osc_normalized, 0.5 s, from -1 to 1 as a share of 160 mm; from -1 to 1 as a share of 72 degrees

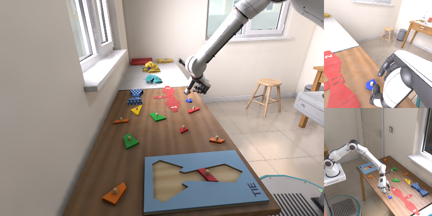R 568 -473 69, 31 -34 -89, -76 -65 -1, 15, tips 24 41 155, 24 92 157, 9 62 105, -14 57 94, -30 55 85. Base. Camera 726 580 476, 3 -90 -43, -100 -1 -4

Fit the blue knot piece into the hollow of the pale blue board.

[-0.037, 0.008, -0.048, 0.006, 0.012, -0.005, 0.78, 0.000, 0.000, 0.000, 0.000, 0.000, 0.000, 0.000, 0.000, 0.000, 0.000, 0.000, 0.000, 0.000, 0.000, 0.000, 0.000, 0.000, 0.000]
